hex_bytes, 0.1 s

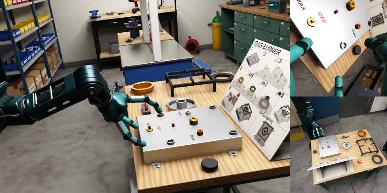R -45 407 774, 69 71 16, 53 -34 -77, 110, tips 0 -64 153, 55 32 152, -55 32 152. Base. Camera 523, -4 37 93, 99 11 0

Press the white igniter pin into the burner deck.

80080080080080080040E8008008008008008008008008008008008C0
